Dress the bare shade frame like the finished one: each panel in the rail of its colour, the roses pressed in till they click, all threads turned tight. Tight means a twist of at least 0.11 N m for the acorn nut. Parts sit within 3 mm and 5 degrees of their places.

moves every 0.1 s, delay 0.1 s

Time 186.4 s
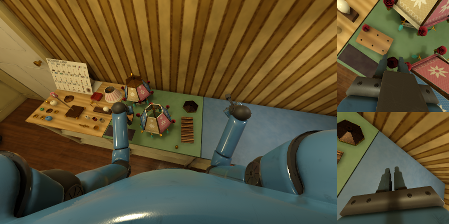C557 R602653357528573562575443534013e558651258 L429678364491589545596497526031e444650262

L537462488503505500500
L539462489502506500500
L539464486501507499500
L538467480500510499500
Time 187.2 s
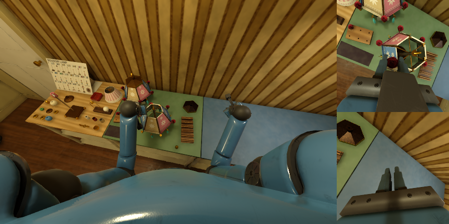C557 R602653357528574562575443534013e558651258 L461651346502587549600496503031e449651257

L538529472494509502500
L535536475494508502500
L532539477494508501500
L527541480495507501500
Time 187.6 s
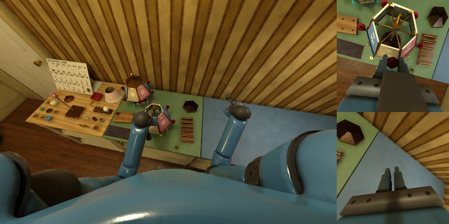C557 R602653357528574562575443534013e558651258 L477662333505591541599499490031e449652247

L522540483496506501500
L515533488498504501500
L507524494499502501500
L502512497
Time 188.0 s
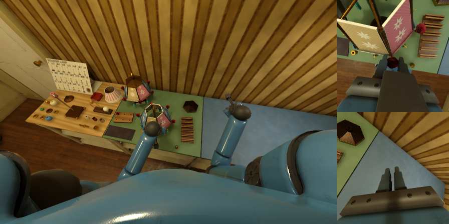C557 R602653357528574562575443534013e558651258 L487679326507593535598500481031e446652241

L501503499
hold
hold
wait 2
L499504500
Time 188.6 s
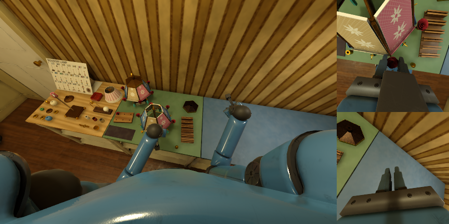C557 R602653357528574562575443534013e558651258 L488682325507594534598500481031e445652240

L499508501
L499509500
L500507500
L500504500
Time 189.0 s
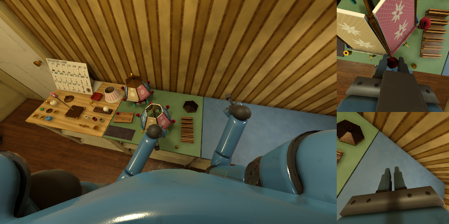C557 R602653357528574562575443534013e558651258 L488685326506594534598500481031e445652239

L500501500499500500500
hold
L500500500
hold
